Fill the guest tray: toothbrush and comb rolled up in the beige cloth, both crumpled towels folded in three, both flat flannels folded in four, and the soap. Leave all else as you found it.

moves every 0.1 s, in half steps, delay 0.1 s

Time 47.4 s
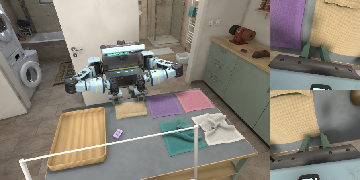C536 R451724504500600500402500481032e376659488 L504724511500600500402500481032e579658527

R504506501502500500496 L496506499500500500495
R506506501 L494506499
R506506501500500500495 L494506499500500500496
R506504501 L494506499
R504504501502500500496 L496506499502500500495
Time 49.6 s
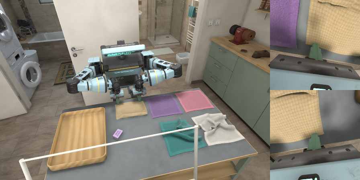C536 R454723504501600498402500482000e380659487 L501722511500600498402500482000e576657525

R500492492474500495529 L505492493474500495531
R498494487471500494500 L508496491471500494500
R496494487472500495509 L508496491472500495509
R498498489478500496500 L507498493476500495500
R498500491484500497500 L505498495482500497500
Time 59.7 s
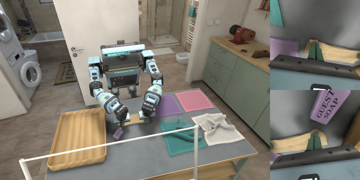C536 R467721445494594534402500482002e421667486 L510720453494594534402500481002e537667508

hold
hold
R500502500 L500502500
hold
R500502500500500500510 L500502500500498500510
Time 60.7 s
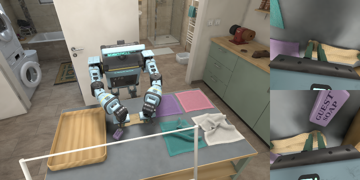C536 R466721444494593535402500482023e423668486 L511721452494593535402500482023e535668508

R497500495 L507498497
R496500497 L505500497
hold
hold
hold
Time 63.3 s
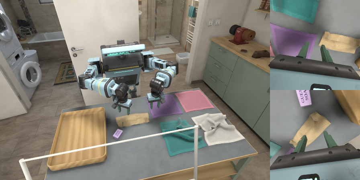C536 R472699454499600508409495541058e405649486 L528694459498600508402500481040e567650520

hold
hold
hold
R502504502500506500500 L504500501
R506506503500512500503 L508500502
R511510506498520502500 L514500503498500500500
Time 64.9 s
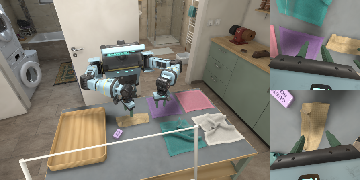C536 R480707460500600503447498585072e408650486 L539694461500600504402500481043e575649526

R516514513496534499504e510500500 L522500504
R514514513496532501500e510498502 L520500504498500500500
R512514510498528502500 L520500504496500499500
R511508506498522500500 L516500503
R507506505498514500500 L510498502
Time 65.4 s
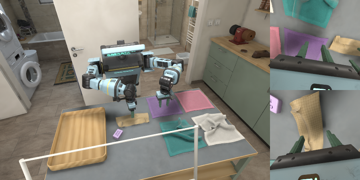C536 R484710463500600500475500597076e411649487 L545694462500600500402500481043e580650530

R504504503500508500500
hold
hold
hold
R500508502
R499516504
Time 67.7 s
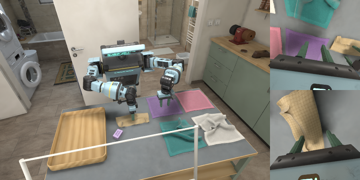C536 R485719465500600500482500598076e412654486 L546693462500600500402500481043e580650530

R500508500
R500510500
R500510500
R500508500
R500508500
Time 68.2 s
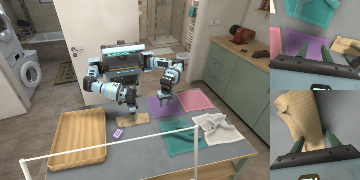C536 R485722465500600500482500598076e412655485 L546693462500600500402500481043e580650530

R500508500
hold
hold
hold
R500500498500500500496
R499500494
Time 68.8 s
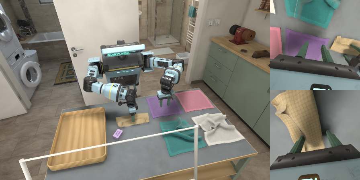C536 R485723465500600500482500598076e412656485 L546693462500600500402500481043e580650530

R501500494500500500496
R501500494
R501500494500498500496
R501500494
R501500494500500500496
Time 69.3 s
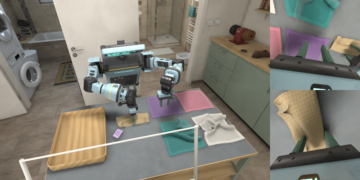C536 R485723463500600500482500598064e412656485 L546693462500600500402500481043e580650530

R501500494
R501500494500500500496
R501500494
R501500496500500500496
hold
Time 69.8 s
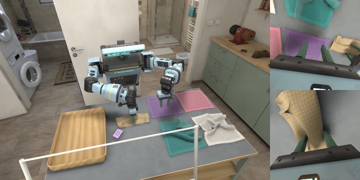C536 R485723462500600500481500598056e413656485 L546693462500600500402500481043e580650530

R500500500500500500496
hold
R500500500500500500496
hold
R500502498500500500496
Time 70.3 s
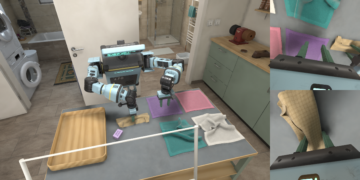C536 R485723461500600500481500598046e413656485 L546693462500600500402500481043e580650530

hold
L500502498
R500502492498502500506
hold
R500502498500500500506
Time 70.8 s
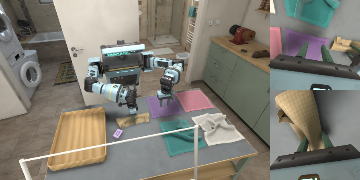C536 R485723461500600500482500598043e413656485 L546694462500600500402500481043e580650530

hold
hold
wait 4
R500498500
R500494498
R500486498
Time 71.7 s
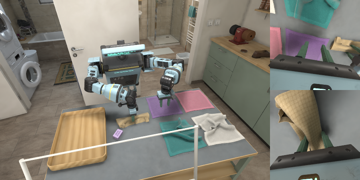C536 R485723461500600500482500598043e413656485 L546694462500600500402500481043e580650530

R500480498
R500474498
R500470498
R500466500
R498464500
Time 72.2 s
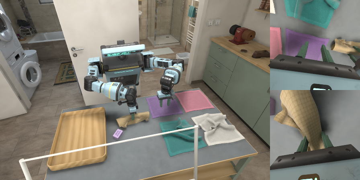C536 R486717461500600500482500598043e413654486 L546694462500600500402500481043e580650530

R496460499
R496456501
R494454501
R491452502
R489454502
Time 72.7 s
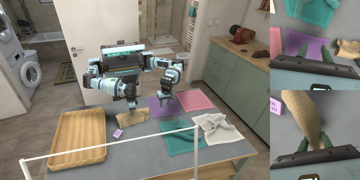C536 R485706461500600500482500598043e412648487 L546694462500600500402500481043e580650530

R487456504e491472506
R479458504e480472506
R470462507e473476505
R464466507 L500500500
R464470509
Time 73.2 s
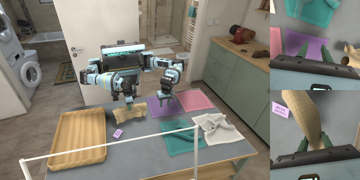C536 R480694462500600500481500598043e407641488 L546694462500600500402500481043e580650530

R468476508
R477482506
R487492504
hold
hold
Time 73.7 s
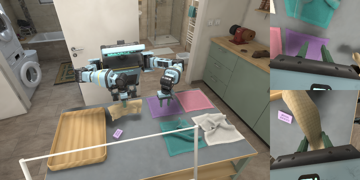C536 R472689464500600500482500598043e400638489 L546694462500600500402500481043e580650530

hold
hold
hold
hold
hold
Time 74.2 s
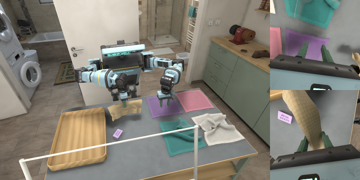C536 R472689464500600500482500598043e400639489 L546694462500600500402500481043e580650530

hold
R491496496
R477492494500502500500
R461488489
R452486487
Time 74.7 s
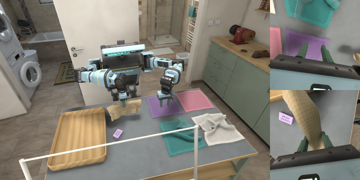C536 R470688463500600500482500598043e398638490 L546694462500600500402500481043e580650530

R444486483
R441488481500502500500
R439490480
R437492480
R439496480e457496512
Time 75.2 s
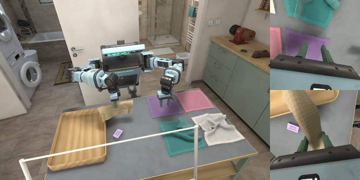C536 R455685459500600500483500599043e385639491 L546694462500600500402500481043e580650530

R439500480e457500512
R439500480
R439500478
R441500479
R447500480
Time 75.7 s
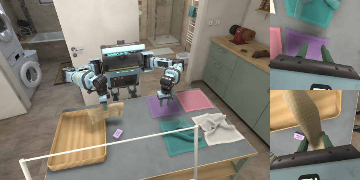C536 R438684453501600500483501599043e374640494 L546694462500600500402500481043e580650530

R458500484
R473500491
R487500495
hold
hold
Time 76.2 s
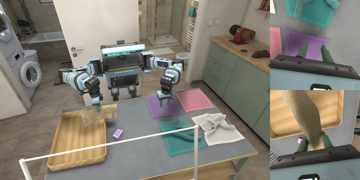C536 R428684449500600500483501599043e368642496 L546694462500600500402500481043e580650530

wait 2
B501499500
R500500500 B502497500
B502495500
B502494500
B503494500
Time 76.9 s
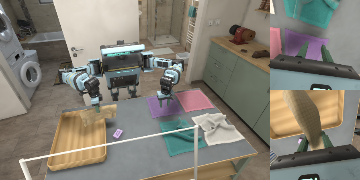C536 R427684449500600500483500599043e367642495 L545694461500600500402500481043e579650529

B504493500
B504492500
B504491500
B504491500
B504491500
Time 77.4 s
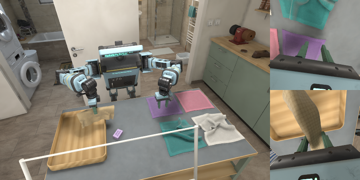C536 R424685446500600500483500599043e363642492 L542694459500600500402500481043e576650527

B504491500
B504491500
B504491500
B504492500
B503493500
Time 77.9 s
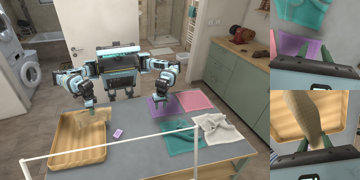C536 R420684443500600500483500599043e359642489 L537694456500600500402500481043e571650524

B502495500
B502496500
B502497500
hold
hold
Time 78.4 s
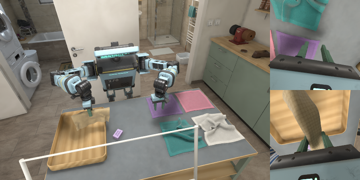C536 R417684441500600500483501599043e356642487 L535694454500600500402500481043e569650522

B500499500
B501497500
B502496500
B503495499
B503493499
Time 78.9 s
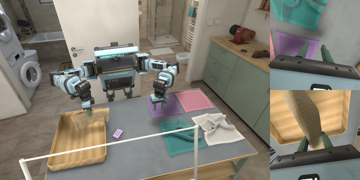C536 R416684440500600499483501599043e355642487 L534694453500600500402500481043e568650521

B503492500
B504492501
B504491500
B504491500
B504491500
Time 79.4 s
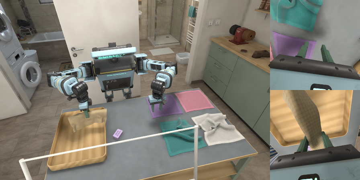C536 R412684438500600500483501599043e352642484 L530694450500600500402500482043e564650518

B504491500
B504491500
B504491500
B504492500
B503493500
